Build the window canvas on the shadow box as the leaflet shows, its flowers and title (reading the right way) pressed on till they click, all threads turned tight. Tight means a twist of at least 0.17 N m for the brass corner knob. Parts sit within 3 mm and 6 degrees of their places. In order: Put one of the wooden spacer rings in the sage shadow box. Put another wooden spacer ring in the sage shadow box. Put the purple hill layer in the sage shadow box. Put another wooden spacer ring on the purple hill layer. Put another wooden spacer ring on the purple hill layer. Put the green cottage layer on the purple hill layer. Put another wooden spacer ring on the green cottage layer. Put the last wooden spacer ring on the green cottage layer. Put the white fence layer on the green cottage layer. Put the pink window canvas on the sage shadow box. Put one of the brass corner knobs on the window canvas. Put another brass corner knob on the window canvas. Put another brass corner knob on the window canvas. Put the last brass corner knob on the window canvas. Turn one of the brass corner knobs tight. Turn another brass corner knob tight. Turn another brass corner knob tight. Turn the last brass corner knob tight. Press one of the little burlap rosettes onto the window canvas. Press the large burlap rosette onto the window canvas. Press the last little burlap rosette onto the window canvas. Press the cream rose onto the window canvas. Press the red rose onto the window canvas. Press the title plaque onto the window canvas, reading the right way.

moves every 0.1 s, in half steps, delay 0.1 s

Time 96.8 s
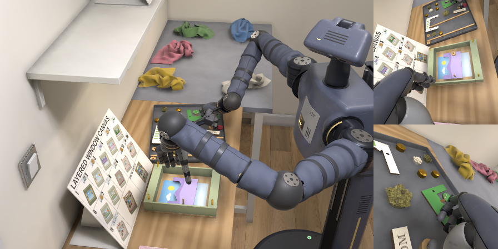C536 R520789647491599512441485580020t517523606i517571608m506544574r490540566l478539559e576707682 L495714486519597482531477408096t515512623i521394624m504394625r487393622l472396602e556688439

R502506502
R497504508t501499502
R495504514500500498500
R493506516t501499502
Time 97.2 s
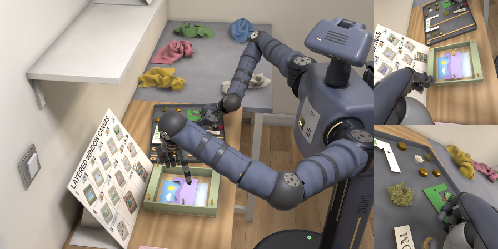C536 R520789647491599511441486579019t516523605i517571608m506544574r490540566l478539559e576707682 L495714486519597482531477408096t515512623i521394624m504394625r487393622l472396602e556688439

R493506516
R495506512
R497504508t500498502
R500496504
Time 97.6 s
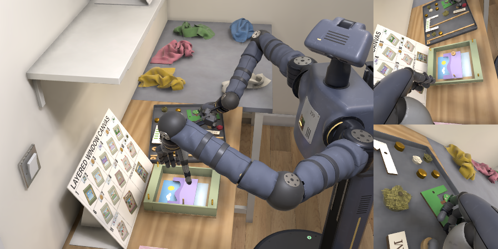C536 R519789649492599511441486579019t517523606i517571608m506544574r490540566l478539559e577706682 L495714486519597482531477408096t515512623i521394624m504394625r487393622l472396602e556688439

R502488502
R500474502
R500466500t500501500
R502476498t500501499
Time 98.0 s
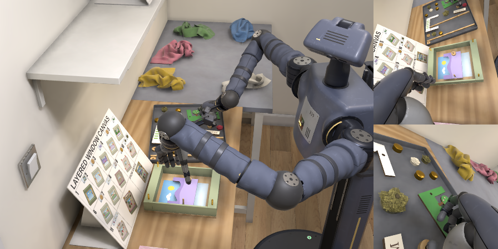C536 R519787650492599511441486580021t517522608i517571608m506544574r490540566l478539559e579706683 L494714486519597482531477408096t515512623i521394624m504394625r487393622l472396602e556688439

R500490500
hold
hold
hold
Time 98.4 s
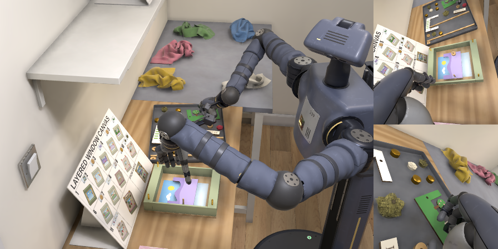C536 R519784650492599512441486580020t517523607i517571608m506544574r490540566l478539559e581705683 L495714486519597482531477408096t515512623i521394624m504394625r487393622l472396602e556688439

hold
R502496496498498500500
R507494492496494498500
R511504487490488493500
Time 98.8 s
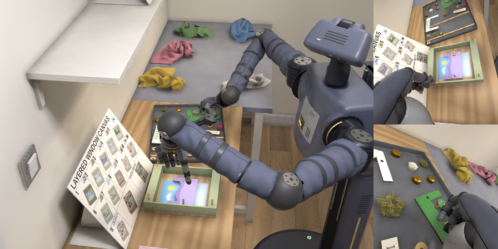C536 R519783649492599511440487579020t517523607i517571608m506544574r490540566l478539559e581705683 L495714486519597482531477408096t515512623i521394624m504394625r487393622l472396602e556688439

R515518481487484489500
R515522481487486489500
R511518483491488491500
R507510490494494496500
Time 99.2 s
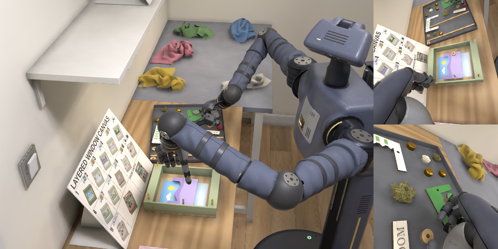C536 R522786645499600502432498573020t517523607i517571608m506544574r490540566l478539559e585705684 L495714486519597482531477408096t515512623i521394624m504394625r487393622l472396602e556688439

R502502496498498498500
hold
hold
R500506502
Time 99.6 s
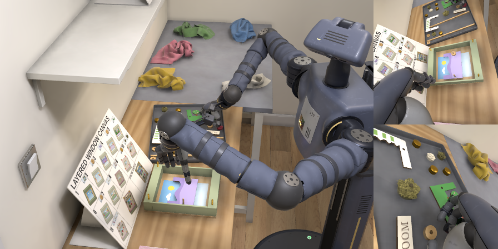C536 R523787644500600501430500572020t517523607i517571608m506544574r490540566l478539559e585705684 L495714486519597482531477408096t515512623i521394624m504394625r487393622l472396602e556688439

R500512502
R502518502498500500500
R502518500
R500514500
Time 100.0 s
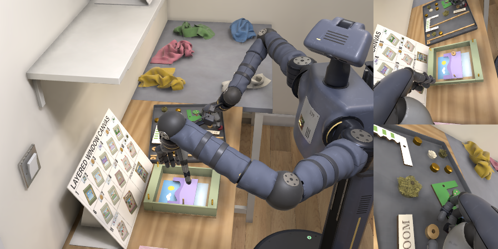C536 R523790645500600500430500572020t517523607i517571608m506544574r490540566l478539559e584705684 L495714486519597482531477408096t515512623i521394624m504394625r487393622l472396602e556688439

R498510500
hold
hold
hold
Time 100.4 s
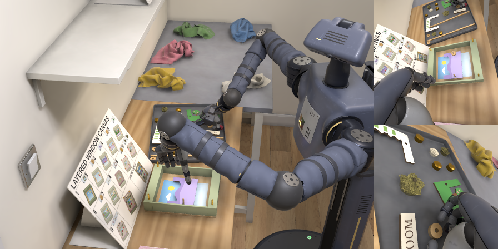C536 R523792644500600500430500572020t517523607i517571608m506544574r490540566l478539559e583706684 L495714486519597482531477408096t515512623i521394624m504394625r487393622l472396602e556688439

Rt500505500i500495500
hold
Ri500495500
Ri501495500
Rt501501500i501495500
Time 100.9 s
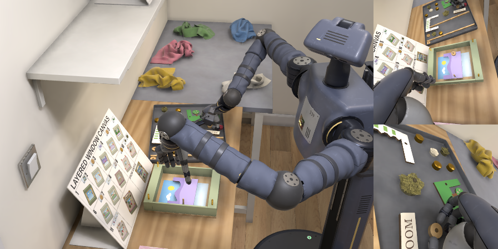C536 R523792644500600500430500572013t517527607i517566608m506544574r490540566l478539559e583706684 L495714486519597482531477408096t515512623i521394624m504394625r487393622l472396602e556688439

Rt501502500i501495500
Rt500499499i500499499
Rt499502498i500498498m500500498r500500499l501500499
Rm500500497r500500497l501500497
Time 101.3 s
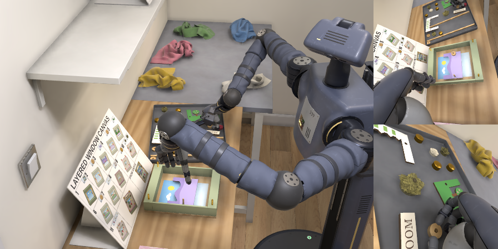C536 R523792644500600500430500572011t518527606i518563608m506544574r490540566l478539559e583706684 L495714486519597482531477408096t515512623i521394624m504394625r487393622l472396602e556688439

Rt500503499i500497499m500500497
Rm500500497r500500497
Rm500500497r500500497l500500498
Ri501496499m500500497
